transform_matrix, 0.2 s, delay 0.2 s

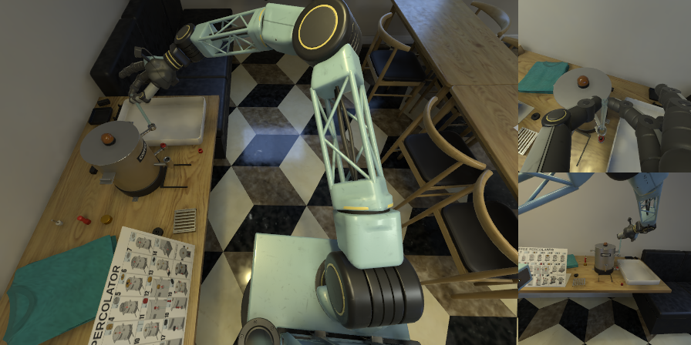R 609 702 370, -38 79 -48, 90 44 0, 6, tips 0 -16 175, 30 94 177, 0 13 177, -30 108 171. Base. Camera 7 209 925, 50 4 -86, 8 -100 0
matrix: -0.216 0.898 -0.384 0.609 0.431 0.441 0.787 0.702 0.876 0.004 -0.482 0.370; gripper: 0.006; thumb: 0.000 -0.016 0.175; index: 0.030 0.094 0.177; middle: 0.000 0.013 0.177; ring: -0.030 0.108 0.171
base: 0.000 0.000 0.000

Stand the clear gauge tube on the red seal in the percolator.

matrix: -0.215 0.897 -0.386 0.609 0.433 0.442 0.786 0.701 0.876 0.002 -0.483 0.347; gripper: 0.000; thumb: 0.000 -0.011 0.173; middle: 0.000 0.005 0.174
